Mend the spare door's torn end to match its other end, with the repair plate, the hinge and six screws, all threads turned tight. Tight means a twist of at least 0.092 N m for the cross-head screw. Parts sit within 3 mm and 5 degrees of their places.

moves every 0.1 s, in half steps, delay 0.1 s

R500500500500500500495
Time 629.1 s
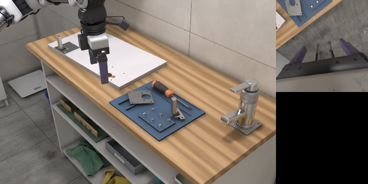C534 R466632468500600500535500406110e401597527

R504508507e494494501
R513518519498502500500e488484501
R524534539499504502500e487496505
R533550558499506502500
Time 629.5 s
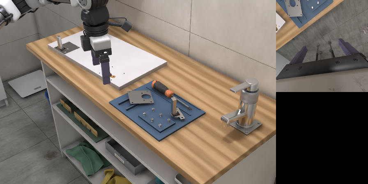C534 R469636473499600500534500406105e399595527

R542564572497508503500
R549574581497508503500
R552580586497510505500
R554580588497512505500
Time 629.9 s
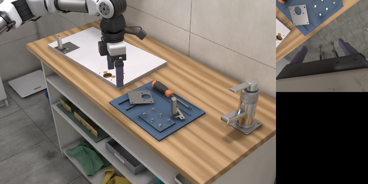C534 R479651490495600497528498404105e400606529

R554580588497512503500
R552578586497510503500
R546574577497510503500
R541568566499508502500
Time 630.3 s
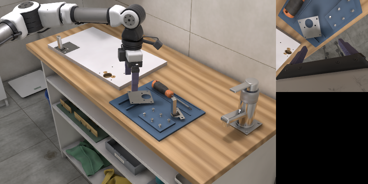C534 R490668508492599493520495402105e406615527

R531564550500506502500
R521560534500506500500
R513550518500504500500
R505538505
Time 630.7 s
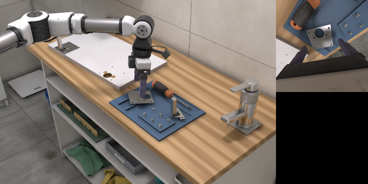C534 R495681516490599493516494401105e410621525

R502522500
R500508500
hold
hold
R502508500498500499500
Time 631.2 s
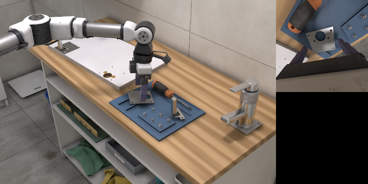C534 R495684516490599493516495401105e410623525

R501516498498498499497
R500520498
R500518498
R500514498
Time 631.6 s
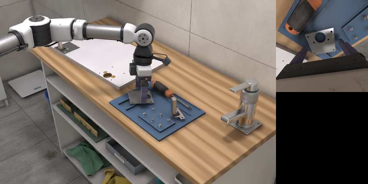C534 R495687516491599492517494402102e410625525

R500510498
hold
hold
R500500500500500500460
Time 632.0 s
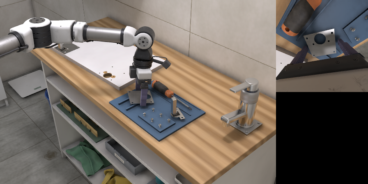C534 R495689516491599492517494402102e410625525

R500500500500500500460
R500500500498500500460
R500500500498500500490
R500500500500500500490
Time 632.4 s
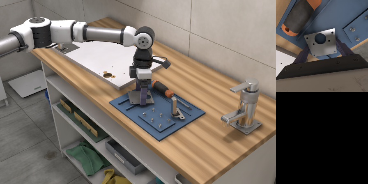C534 R495689516491599492517493402089e410626525

R500500500500500500490
hold
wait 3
R498486500502490500500
R499472502504474501500
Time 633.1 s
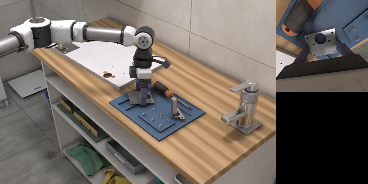C534 R495688515491599492520494402089e410625525

R496464509505446503500
R490466517507420504500
R480472530509408504500
R473480540509406504500
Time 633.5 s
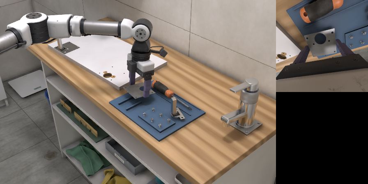C534 R493681518492599493560499420089e408622526

R466488547507406504500
R463494552507408504500
R462496557507408504500
R461498559507406502500
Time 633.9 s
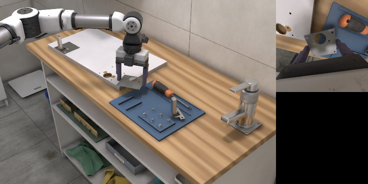C534 R485679530494600494599505486089e398618531

R461498559507406502500
R460498557507406502500
R462498555507406502500
R463498552506406501500
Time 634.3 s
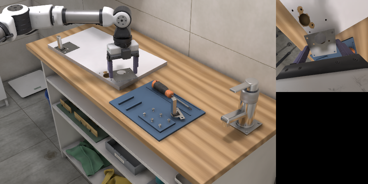C534 R476679543496600496584506554089e389617535

R466500547506406501500
R470500544504406501500e473502509
R473502542504406501500
R476508537504406499500
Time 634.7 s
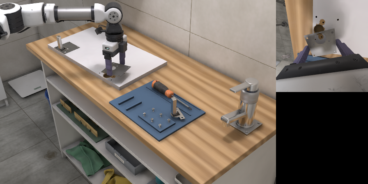C534 R470679552498600497529503596089e382617537

R479512530504406499500
R483516525504406499500
R490520517502406500500
R494522510502412500500
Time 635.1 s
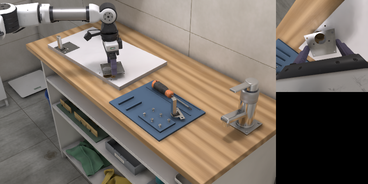C534 R466682558500600498460501591089e378617537

R497524505502436500500
R499522502502462500500
R500512500500482500500
hold
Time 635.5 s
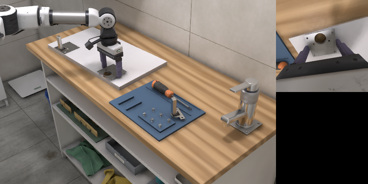C534 R465687559500600499431501573089e378619538

hold
hold
R498504499
R498506499502500500500
R498506499
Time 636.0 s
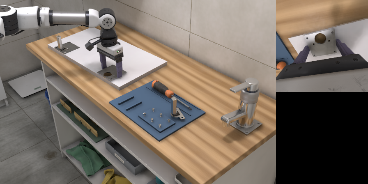C534 R465687558500600499431501573089e378619538

R500504500
hold
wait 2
R500500500500500500510
hold
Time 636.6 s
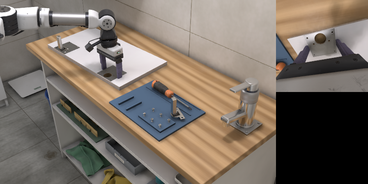C534 R465688558500600500431500573089e378619538

hold
hold
hold
hold
R500482498
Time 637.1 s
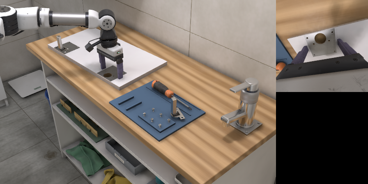C534 R465688558500600500431500573099e378619538

R503464495500502500500
R520450474500504500500
R541448451500506500460
R562456427500510500460
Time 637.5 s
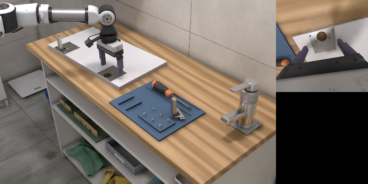C534 R468680554500600500433500574099e381614537

R575468410500512500460
R581474402500514500500
R581476402500516500460
R581476402500520500500
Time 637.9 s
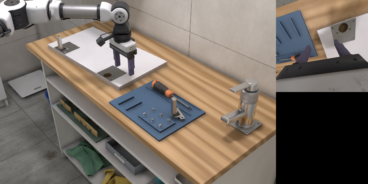C534 R482673538500600500439500579071e392612533

R581474402500522500500
R581474402500522500500
R581474402500522498500
R579474404500520498500
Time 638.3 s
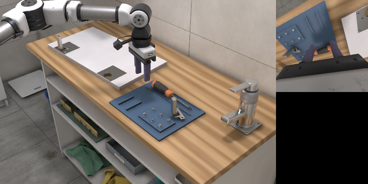C534 R502667514500600500454500589045e414609521

R577476409500518500500
R568482417500516500500
R560488428500514500500
R548502443500512500500
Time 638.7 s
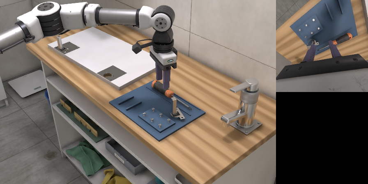C534 R518663495500600500466500594045e430608506

R535518456500510498500
R519528477500506498500
R508526492
R502516500
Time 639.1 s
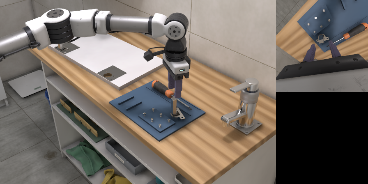C534 R524666487500600499472501596045e435611501

hold
hold
R500500500500502500500
hold
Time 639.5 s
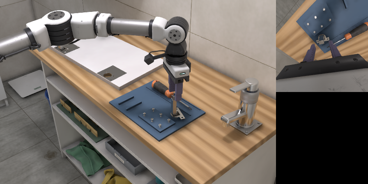C534 R524668487500600499472501596045e435611501

hold
R495510497500496500495
R491522496500492500489
R493540498
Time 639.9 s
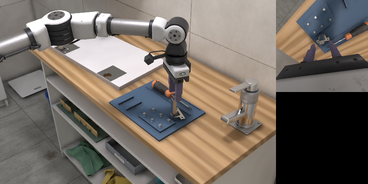C534 R524669487500600499471501596045e434612502

R498552499500498500487
R500552500
R500540500
R500526500
